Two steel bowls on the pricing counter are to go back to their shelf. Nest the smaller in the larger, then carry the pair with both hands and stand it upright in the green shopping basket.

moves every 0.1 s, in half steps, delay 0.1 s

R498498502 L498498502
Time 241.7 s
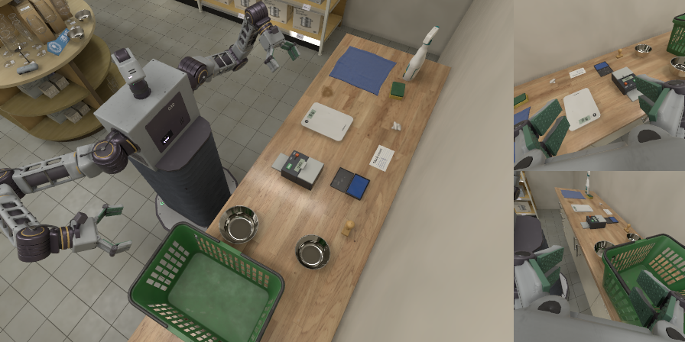C561 R390719326576554536540505408112e273721364 L525716498553554434428487432112e462771575

R498494502 L498494502
R498486502e500488498 L498486502e500488500
R498472502e500474500 L498472502e500476500
R498460502e500460500 L498460502e500462500
R498452502e500458498 L498452502e502454502
R498446502e502456496 L498446502e504448502
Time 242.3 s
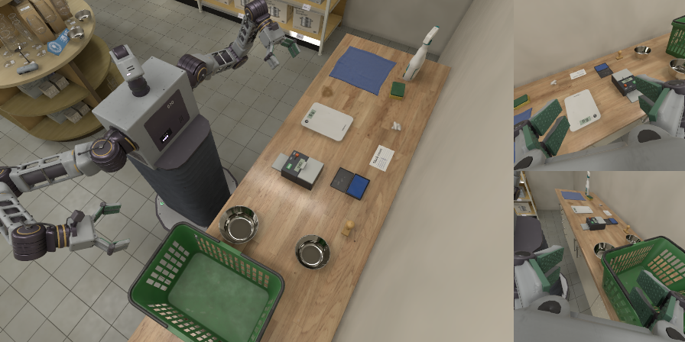C561 R390713326576554536540505408112e273714364 L525710498553554434428487432112e462764575

R498448500e502456496 L498448500e504450502
R498456500e500458498 L498456500e500458500
R498458502e500458500 L498458502e498460498
R498452502e500456500 L498452502e500456500
R498454502e500456500 L498454502e500456500
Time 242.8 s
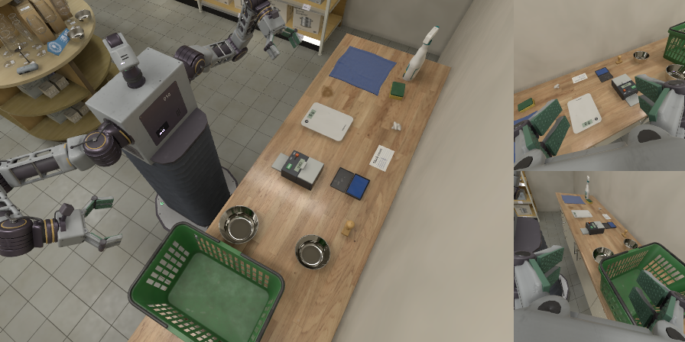C561 R390702326576554536540505408112e273705363 L525698498553554434428487432112e463754575

R498454502e500456498 L498454502e500456500
R498456502e500456500 L498456502e498458500
R498454502e500454500 L498454502e500456500
R498456502e500456500 L498454502e500458500
R498456502e500456500 L498456502e498460500
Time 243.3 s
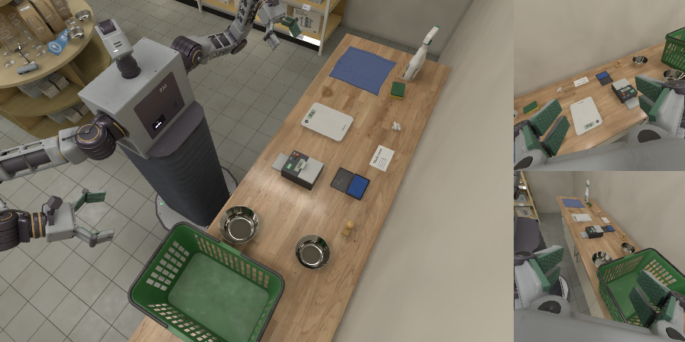C561 R390690326576555536540505408112e273693363 L525687498553554434428487432112e463743575

R498454502e500456500 L498454502e498456500
R498452502e500452498 L498452502e500454500
R498454502e500454500 L498454502e500456500
R498460502e500458500 L498460502e498462500
R498470502e498462502 L498470502e492472497
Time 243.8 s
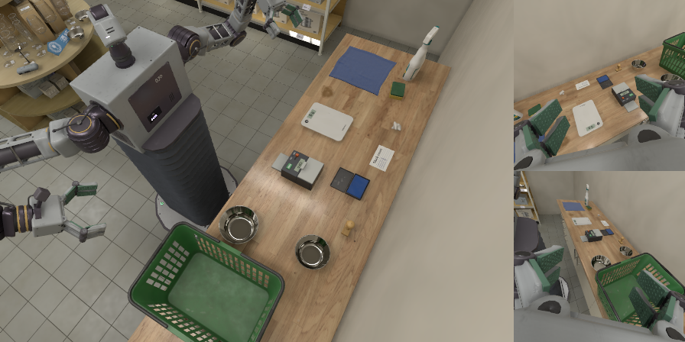C561 R390678326576555536540505408112e273680364 L525674498553554434428487432112e463729575

R498480502e498472502 L498480502e494482497
hold
hold
hold
hold
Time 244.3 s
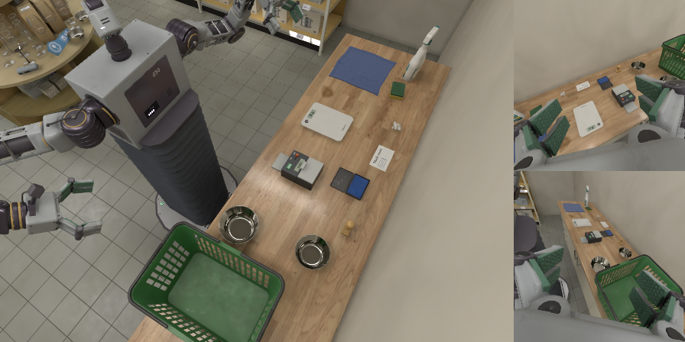C561 R390675326576554536540505408112e273676364 L525672498553554434428487432112e462727575

hold
R505500492496498498460 L498500502500500500460
R511504485492494497460 L500504502500498502460
R516506479490492497460 L502508500498498504460
R516508477490494499460 L502508500498498504460
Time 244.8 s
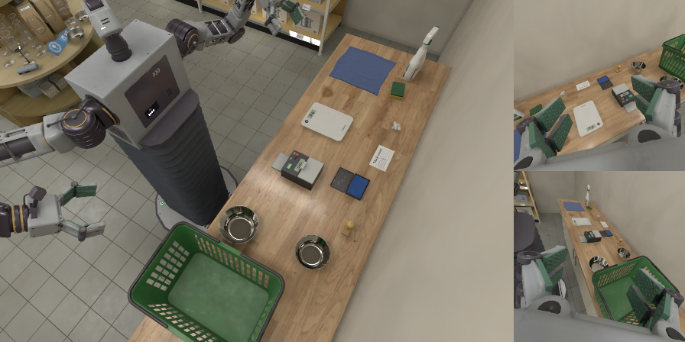C561 R392676323575555536543501410088e274676360 L525673498552554434429486431087e461728575

R516508475490494497461 L502508502498498504463
R519510472488492497500 L502510504500496504500
R532516457480486494500 L504520502499496508500
R547524444474482494500 L504528498497494510500
R560530433470480493500 L507534493497494510500
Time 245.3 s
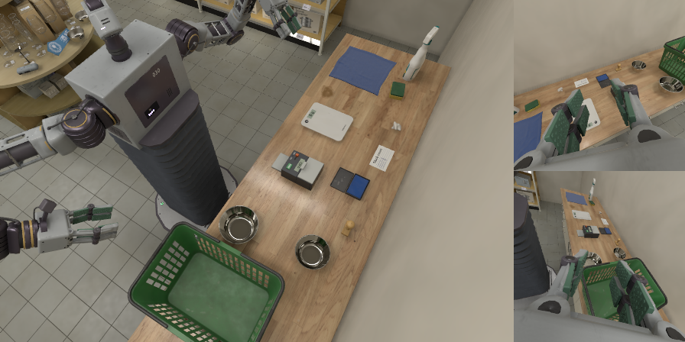C561 R399679315574557536551489414050e279677352 L526677499551556435431482430050e460730574

R567532430468480493500 L507538491497494512500
R571534430467482491500 L505542486497494512500
R574534434467482491500 L501546484497494512500
R578534439468484493500 L498548478497494512500
R581534443468486493500 L497548472499496512500
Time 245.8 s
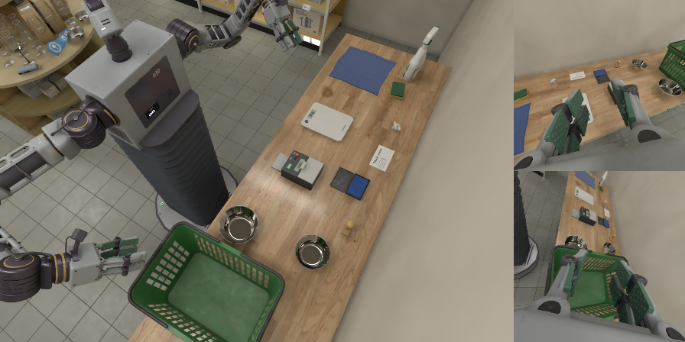C561 R417689296571562533563464432050e294680333 L528689494549559436438473427050e457734573

R585534447468488493500 L495550463499496512500
R590536454470490493500 L492554457499496512500
R596536462472494495500 L488558451499498510500
R599534469474496496500 L485558442501500510500
R600532479478500498500 L482558434501500510500
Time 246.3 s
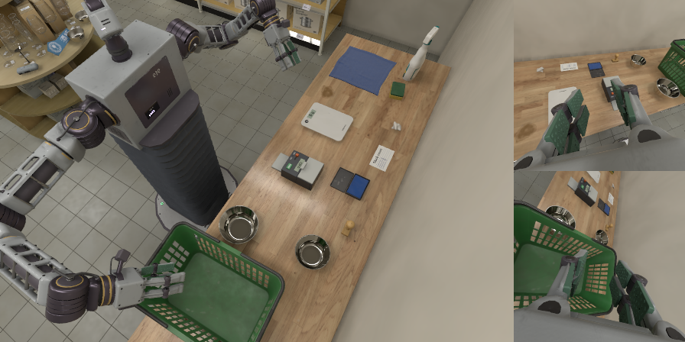C561 R441699283571566525568446450050e314685320 L527703483545564437443466425050e453736573

R601534489482502498500 L480560428501500508500
R600532499484506501500e576514477 L477558422501502506500e523466512
R598530509486508501500 L473556417503504506500e537454511
R589522516490510501500 L471552419504504504500e548448506
R578522521494512503500 L473546425504504502500
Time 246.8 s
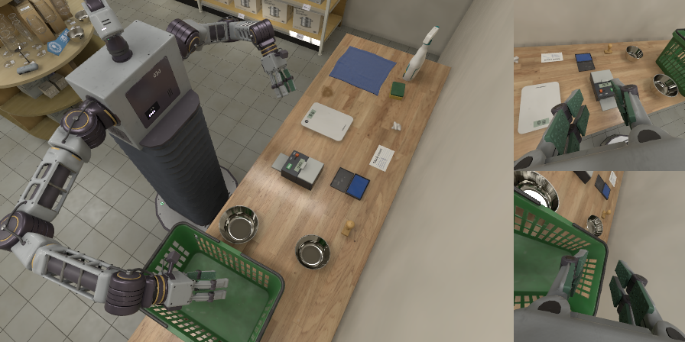C561 R469708281571569513567440456050e338690312 L521721459539569439445464425050e460727576

R566518522498512504500 L476540436502504502500
R550510521498510502500 L481528448502504502500
R540508520500510500500 L482522456
R536508519500508500500 L483520460502504500500
R540510522500508502500 L482522458502504500500e534526457
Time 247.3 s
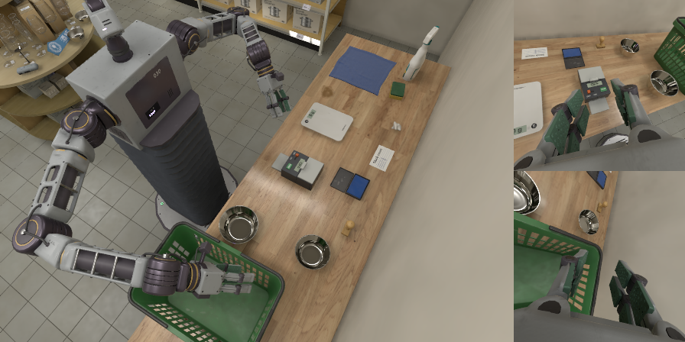C561 R483713286570571506564441451050e348692311 L516730445536571440443466425050e472716574

R546512526502510504500 L482524450502504500500e530566438
R549514531502512504500 L479526440502506500500
R555518537504514504500 L476532432504506500500
R562518546506518505500 L471536421504506500500
R567520554508520505500 L466540411504508498500
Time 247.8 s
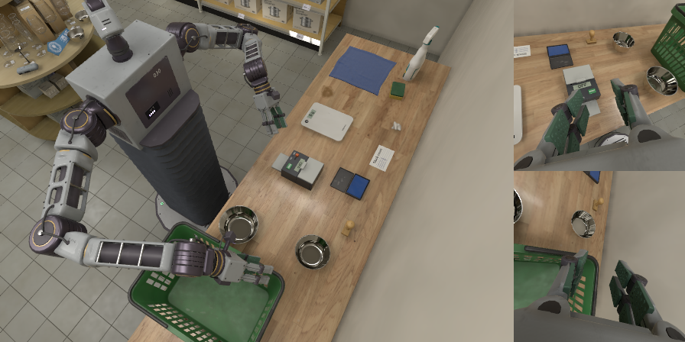C561 R495717293568573501561444444050e357693311 L512737431533573441441467427050e478729560

R569522558510522505500 L462540406506508499500
R567524560510522505500 L462540408506508499500
R564526566511524507500 L462540406506508499500e521532401
R562526568514524505500 L464540406506510497500
R560528570514526505500 L464538408504510496500
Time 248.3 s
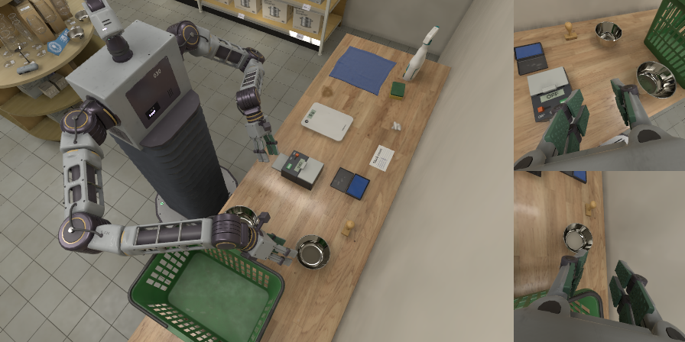C561 R513724307563577495551454427050e375694314 L503749405530577443435472429050e484743534

R560532574514526505500 L462538408504510498500
R559534576516526505500 L462538406506508497500
R557540575516526505500 L464538406506508497500
R553548577518528506500 L464540408504510496500
R548556575516526503500 L466538415504510496500
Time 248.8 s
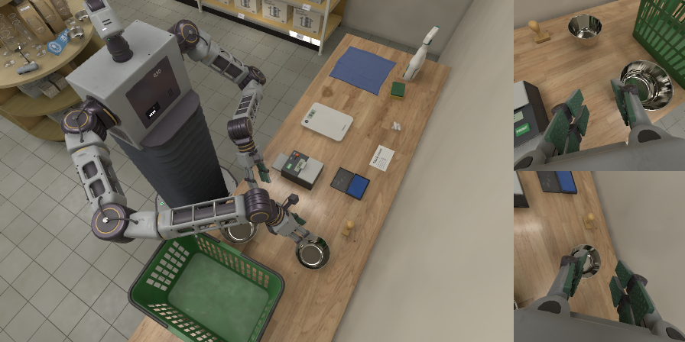C561 R529735326558581492534467412050e394696322 L494760380527579445429479433050e485748509

R542566570516524503500 L467536423504510496500
R531568557512520501500 L473530439504506498500
R519564540508514501500 L483524462502504498500
R508552523504508500500 L492514481
R503534512 L497508494
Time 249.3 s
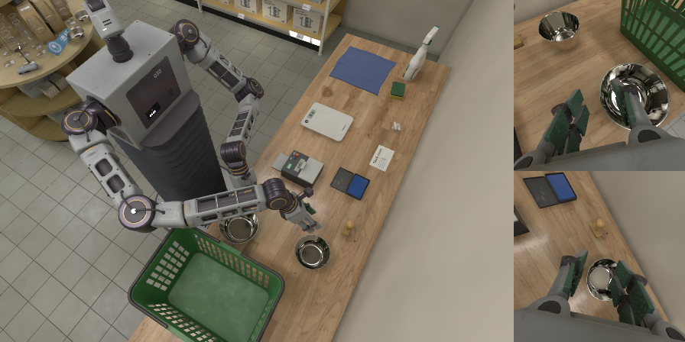C561 R539752339554584492518479404050e407702331 L488769364526581447424483437050e482749491

R499518506
R498506502
hold
L500498502
hold
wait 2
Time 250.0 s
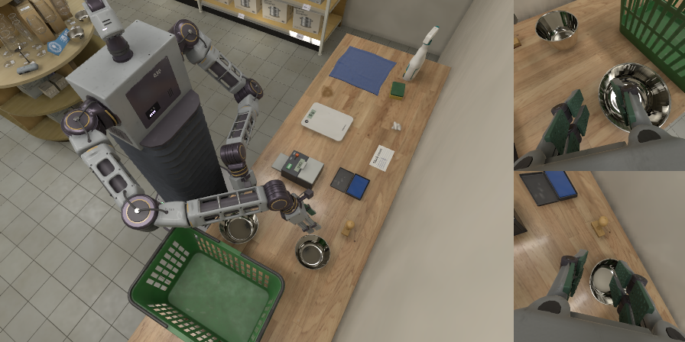C561 R539756340554583492517479404050e408705332 L487770363526581447424483437050e481749491

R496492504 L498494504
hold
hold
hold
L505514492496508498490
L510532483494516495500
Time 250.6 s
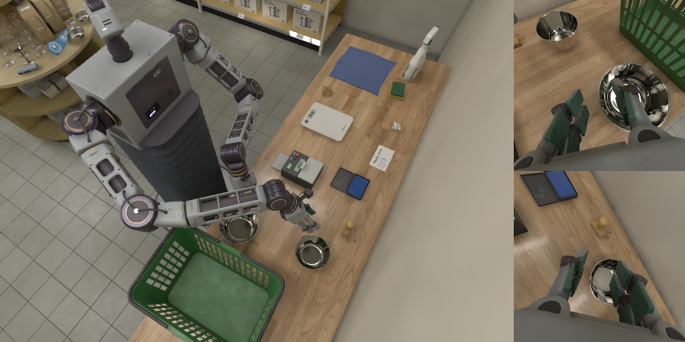C561 R539755340554583492517479404050e408705332 L487769363526580446424483438050e481749491

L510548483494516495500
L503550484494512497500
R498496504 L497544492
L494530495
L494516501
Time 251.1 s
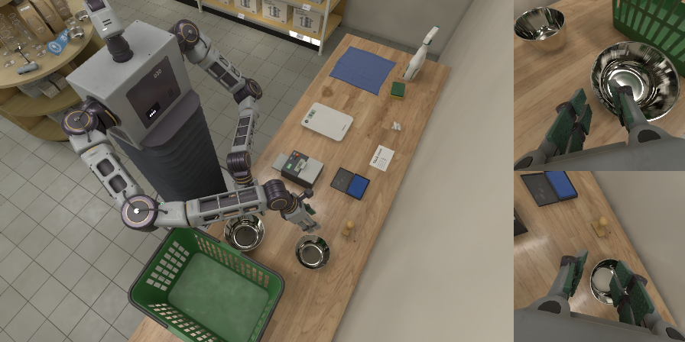C561 R539755340554583492517479404050e408705332 L489782359522578441417483446040e479751492

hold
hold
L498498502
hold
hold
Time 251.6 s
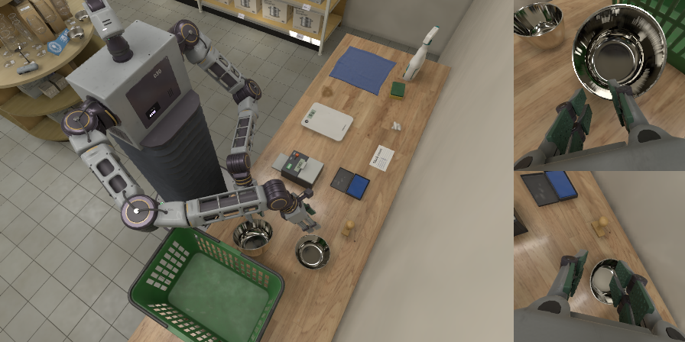C561 R539755340554583492517479404050e408705332 L488783359522578441417483446040e479751493

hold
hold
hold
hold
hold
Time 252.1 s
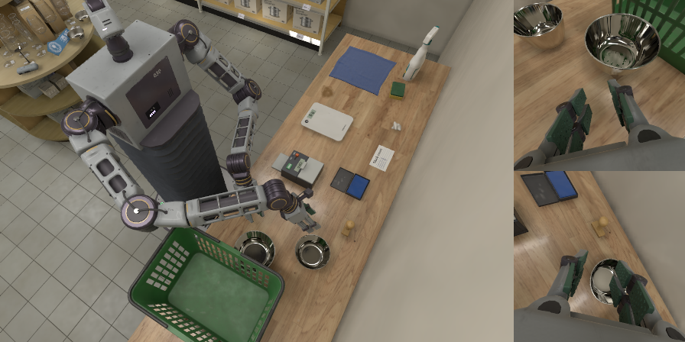C561 R539755340554583492517479404050e408705332 L488783359522578441417483446040e479751493

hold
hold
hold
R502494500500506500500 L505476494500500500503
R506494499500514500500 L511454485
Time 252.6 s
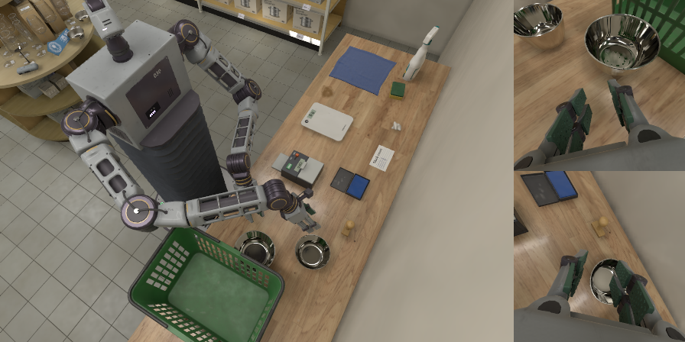C561 R539755340554583491517479404050e408705332 L488783359522578441417483446040e479751493

R512492497500522500500 L525440466498498498500
R516492495500528502500 L537442451498496498500
R519490492500532502500 L548452434496494498500
R519490494500532502500 L553468426496494498500
R514490495498528500500 L553492424496494496500
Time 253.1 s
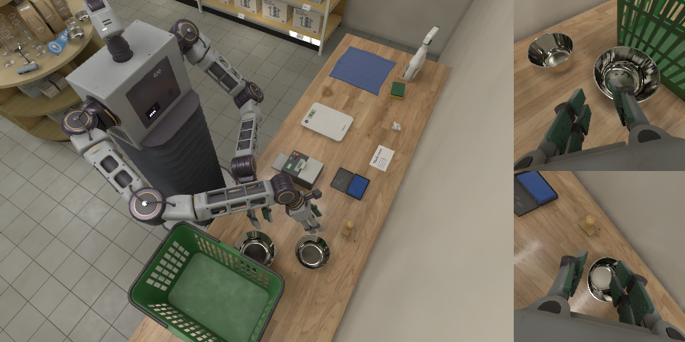C561 R543754338550584480495480402050e413703337 L498770346525576440419483444043e481745482

R508492499498520500500 L544514430494494495500e492466433
R502494500 L522540454e498476458
L502554480e494494479
L490554497
L490536501
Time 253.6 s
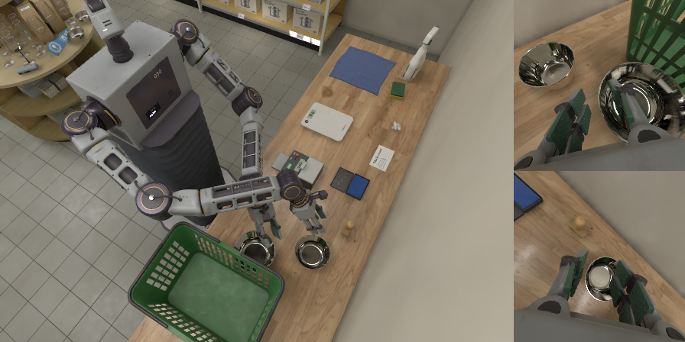C561 R545753337548584474484479404050e418702341 L504780333528575440420483442043e479740469

L494518501
hold
hold
L500498504
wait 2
L500496502500498500460
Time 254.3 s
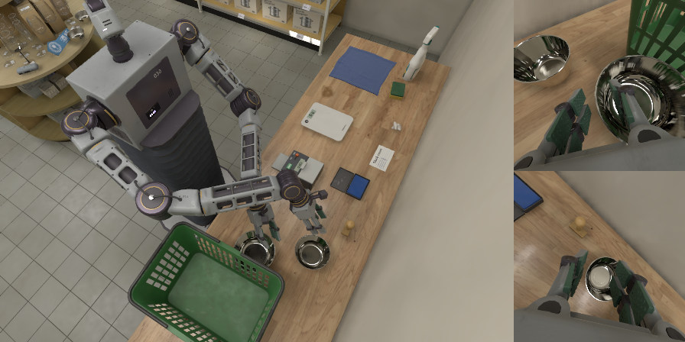C561 R545753337548584474484479404050e418702341 L504782333528575439420483442043e479741469

L500496502500498500460
L498496502500500500460
hold
hold
hold
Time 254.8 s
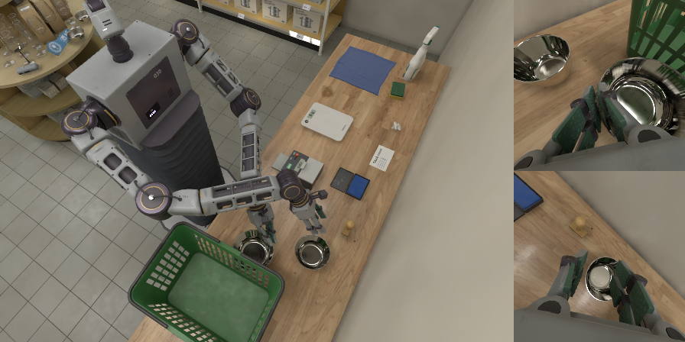C561 R545753337548584474484479404050e418702341 L504782333528575440421483442007e479741468

L499496508
L501496514
L502496522
L503496530
L506498547
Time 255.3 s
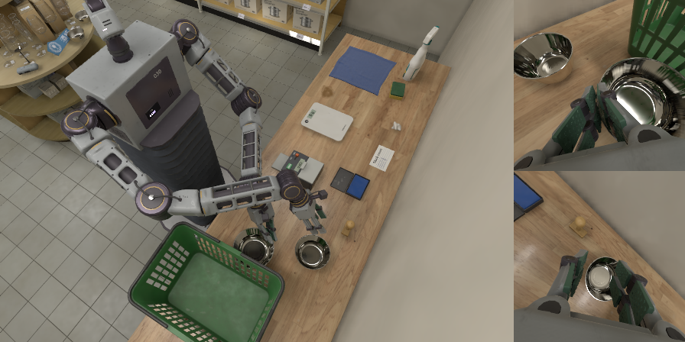C561 R545753337548584474484479404050e418702341 L504782336528575440421483442006e479741471

L510498565
L513498579
L514498586
L514498590
L514498590
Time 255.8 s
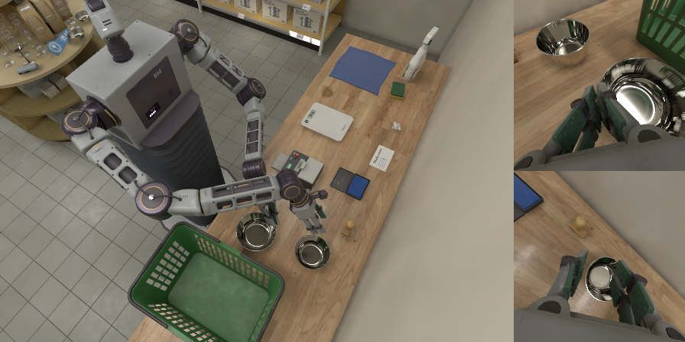C561 R545753337548584474484479404050e418702341 L507782354528574439421483442006e484745487

L514500592
L514500590
L514500592
L512500585
L513500577
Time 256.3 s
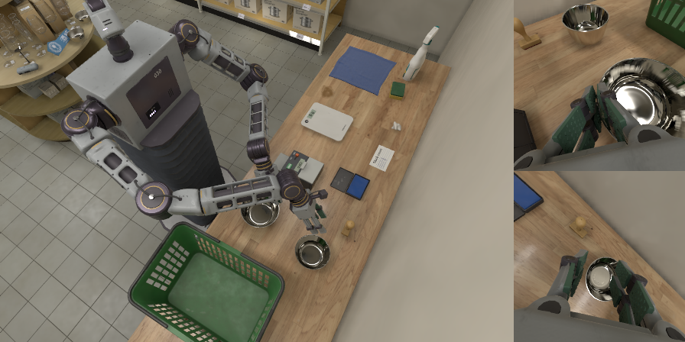C561 R545753337548584474484479404050e418702341 L511782377528574439421482442006e487745510

L510500563502502500500
L506500545
L502500526
L501500514
L501500510
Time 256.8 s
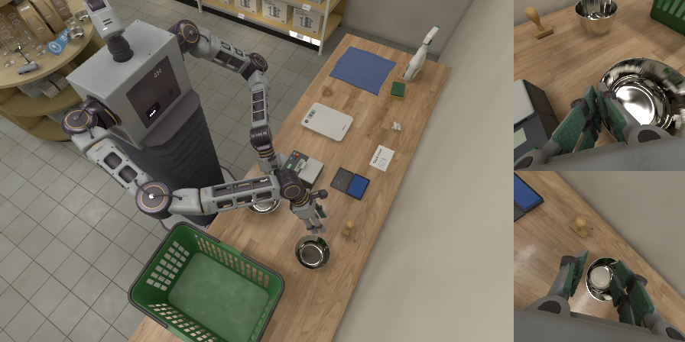C561 R545753337548584474484479404050e418702341 L513782389527574439420482443006e487743524

L501500510500500500524
L499500506
hold
hold
L498488500
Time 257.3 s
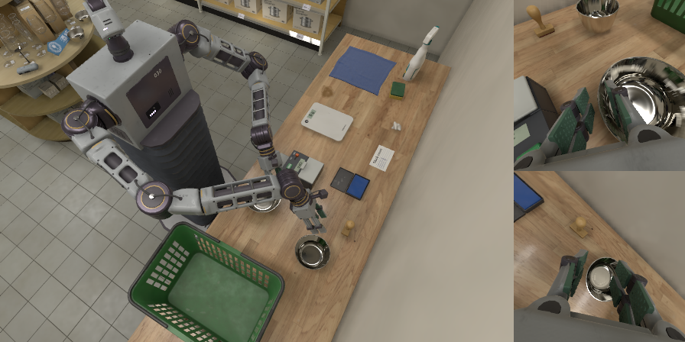C561 R546753338548584474484479404050e418702341 L514783391527574439420482443031e487743526

L500472502
L506452505e516480497
L507438507
R498506502 L505426510504500500520
R498522502 L503418516512502505500
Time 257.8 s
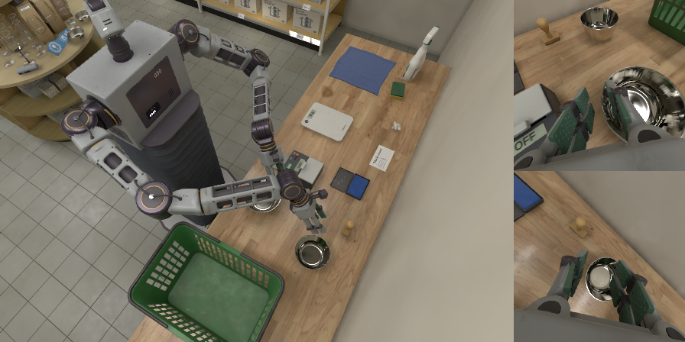C561 R546754337548584474484479404050e418702341 L515771392527575440420483442031e490738527

R496532502 L502408522517504508500
R496532500 L501404528523504512500
R496528500 L501404532527504514500
R496528500 L501402534529506515500
R496528502 L501404536529506515500
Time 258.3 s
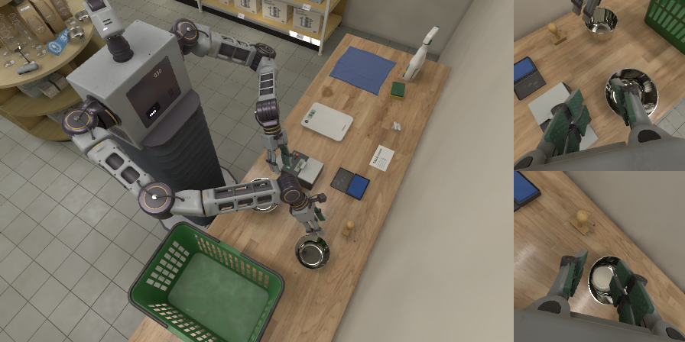C561 R546762337547584474484479404050e418705342 L516747400517587455420486442051e498726522

R496528502 L501410536529506515500
R496528502 L501428530525504512500
R496530500 L500446522519504508500
R496522500 L499470512512502505500
L497486506
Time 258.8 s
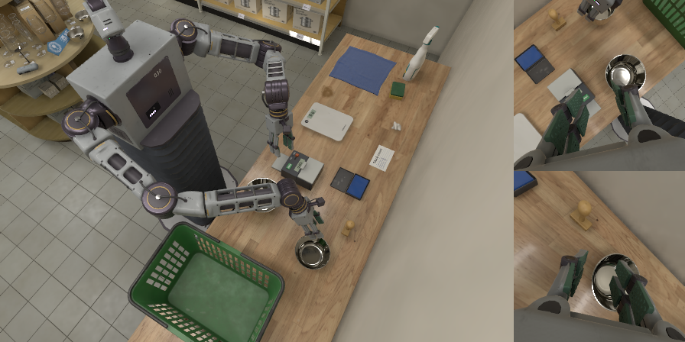C561 R546770337547584474484479404050e418708344 L517732406508595470419489443051e503718516

hold
hold
R496496502
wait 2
R496498500 L496498498
hold
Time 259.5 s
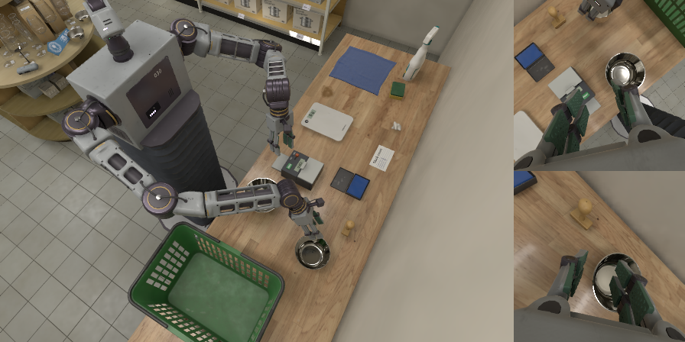C561 R545771338548584474484479404050e418709344 L517731407507596471419489443051e503717515

L496498498
hold
hold
R495526493500502500490
R495554488
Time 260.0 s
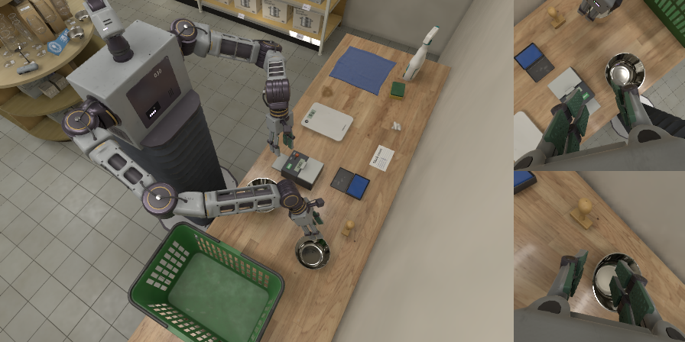C561 R545771337548584474484479404049e418709344 L517731406507596471419489443051e503717514

R493562487500500500500
R495544491
R494522495
hold
hold
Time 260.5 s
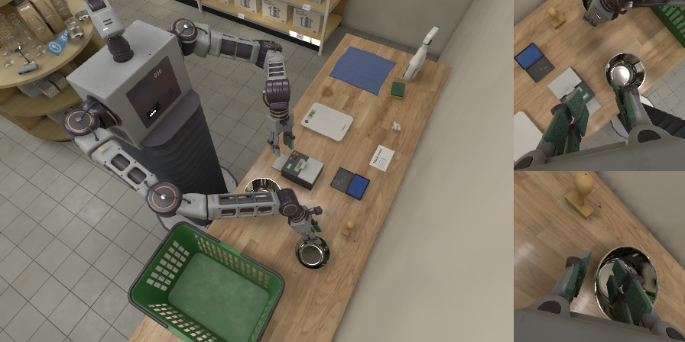C561 R545783335547584474484479404040e419714347 L517731406507596471419489443051e503717514

hold
hold
hold
R496496502500500500460
hold
hold
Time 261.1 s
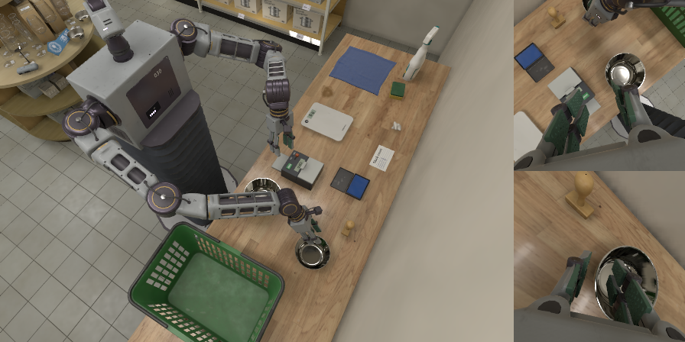C561 R545783335547584474484479404033e419714347 L517731406507596471419489443051e503717514

hold
hold
hold
R498488502
R498478500
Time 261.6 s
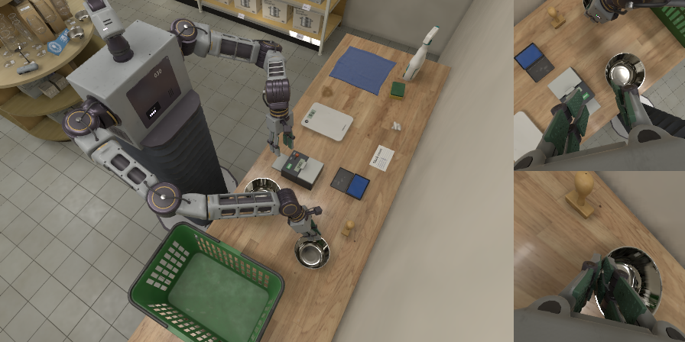C561 R545783335547584474484479404007e419714347 L517731406507596471419489443051e503717514

R496466500
R496458500
R485446507500498500500
R470432519500494500500 L496496502
R453430530500490500500 L494496501
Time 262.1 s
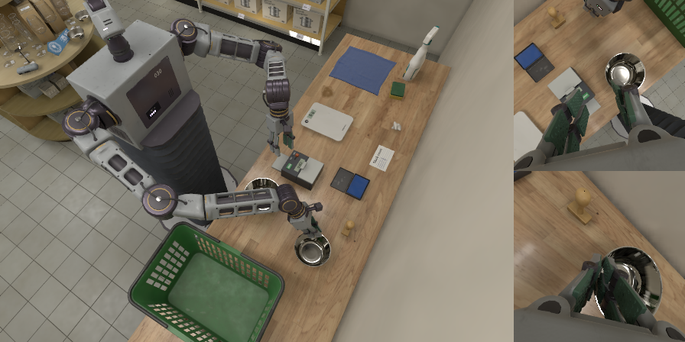C561 R544774336548584474484479403007e417711343 L517731406507596471419489443051e503717514

R440440541500488500500e460478452 L492494501
R434450546500486500500e456480454 L494496501
R427458554500484500500 L496496502
R422464563500484502500
R419468569500482502500 L496496502
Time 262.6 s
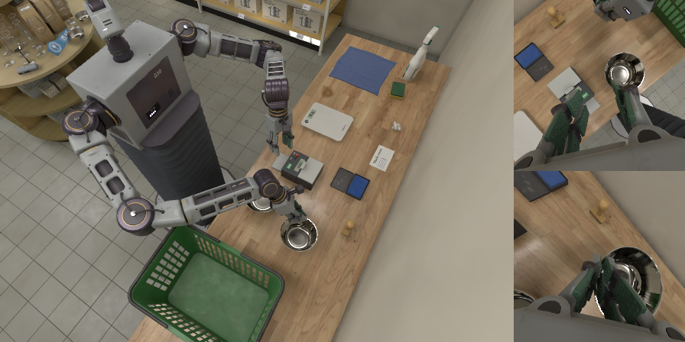C561 R527761348551584480496479402007e404705329 L516731407507596471419489443051e503717515

R419472573500480502500 L496496504
R421480577500480502500 L496496504
R422486581500480502500 L496496502
R426494586500480500500 L496496502
R430500586500480500500e483502492
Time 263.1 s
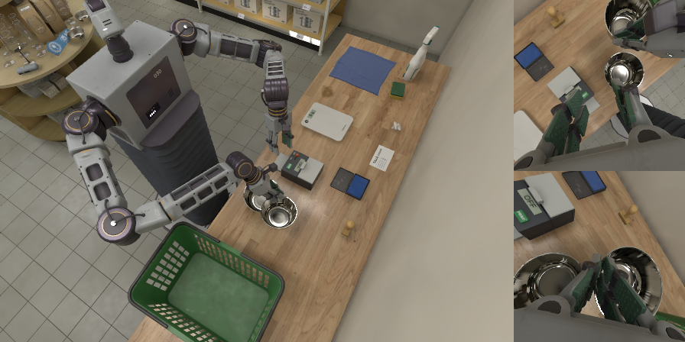C561 R506755369554584489514479403007e391705321 L515731407507596471419489443051e503717515

R436508591500480502500e496504500 L496496502
R444512591500482502500e504510504
R454518582500484500500e509516509
R468518567500486500500e511516509 L498498504
R480514544500490500500e509512507
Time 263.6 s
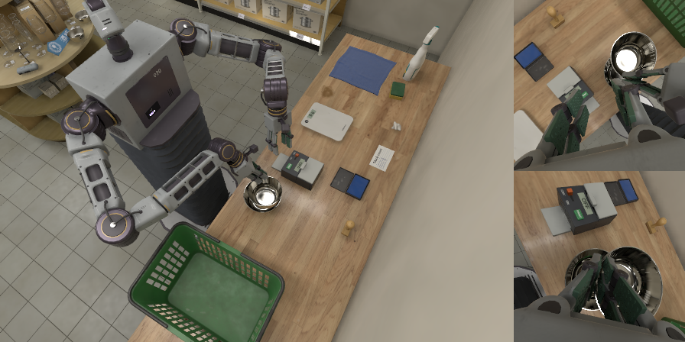C561 R493759390554584498528479407007e391707322 L515731407507596471419489443051e503717515

R487508529e510504505
R493500513500498500500e506500503
L496496500
hold
hold
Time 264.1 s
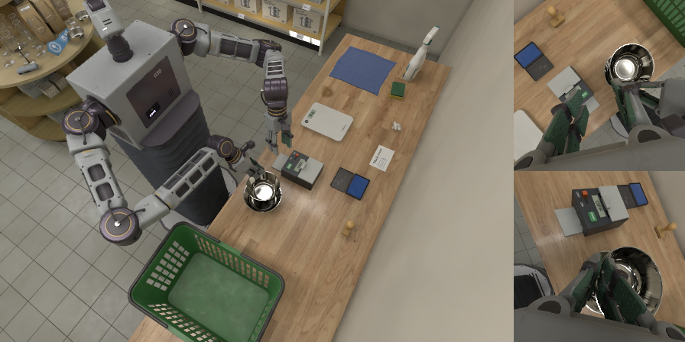C561 R492761394554584499531479407007e392708322 L515731407507596471419489443051e503717515

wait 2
R496516500
R494538497
R490558497
R492562495
R492556499
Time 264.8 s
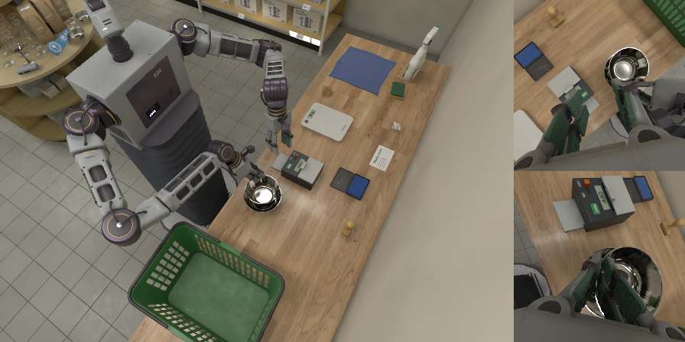C561 R491770394554584499531479407007e391711323 L515731407507596471419489443051e503717515

R496544502
R496532502
R498526500
R496518502
R498514502500500498510
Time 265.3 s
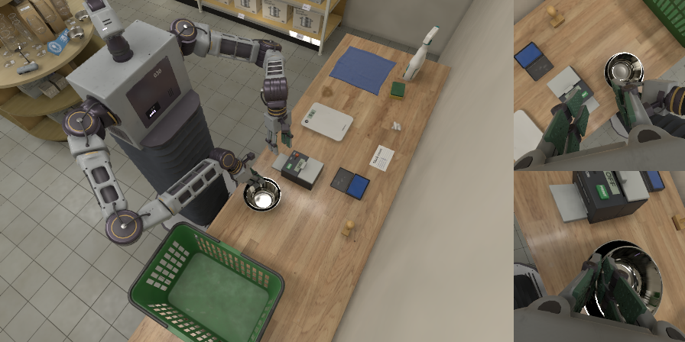C561 R491781393554584499531479407007e390716324 L515731407507596471419489443051e503717515

R496512500500500500509
hold
hold
R498502498
R496490500
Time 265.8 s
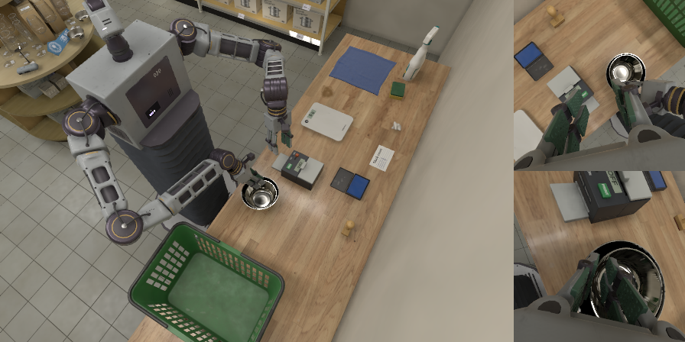C561 R491782394554584500531480407016e390717325 L515731407507596471419489443051e503717515

R496476502
R495454508e507478495
R495436506e507470493
R495422491500502500500e499464488
R497414470500506500500e489462483
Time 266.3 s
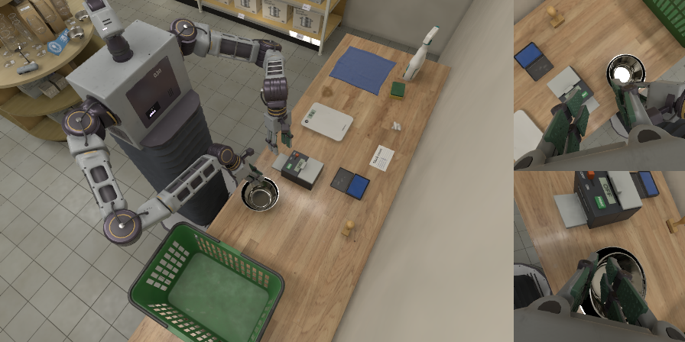C561 R490770394554584499530479407016e390712323 L515731407507596471419489443051e503717515

R495414445502512498500e472460475
R491420427502514498500
R484426414502518500500
R480432410502520500500
R478436406504522498500
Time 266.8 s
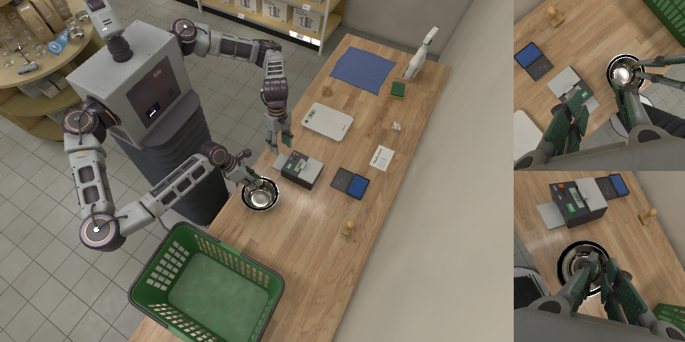C561 R488752378555584494519481404016e382704317 L515731407507596471419489443051e503717515

R476438406504522498500
R474440405502524498500
R472442405502526500500e449472487
R470446405504528500500e449470489
R470446405504530498540
